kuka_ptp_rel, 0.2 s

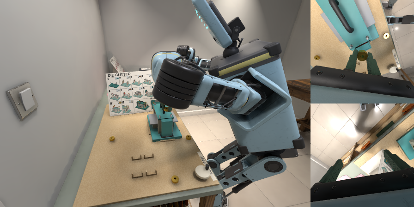R joints 107 46 -57 127 -79 115 -98, 383 -202 1041, 0 0 -100, 0 100 0, 110. L joints 149 52 -107 131 110 -85 153, 370 210 1026, 1 1 -100, -98 20 -1, 25. Torso joints 408. Base. Camera 188 816 1359, 33 -84 -43, -93 -36 -3

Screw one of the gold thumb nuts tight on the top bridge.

R: PTP_REL {A1 0.29, A2 -0.18, A3 0.07, A4 -0.03, A5 0.21, A6 0.15, A7 0.23}
L: PTP_REL {A1 -0.51, A2 -2.39, A3 -2.11, A4 1.90, A5 -1.80, A6 3.43, A7 2.66}
L: GRIP(13.4)
SET_torso({t1 -1.1})
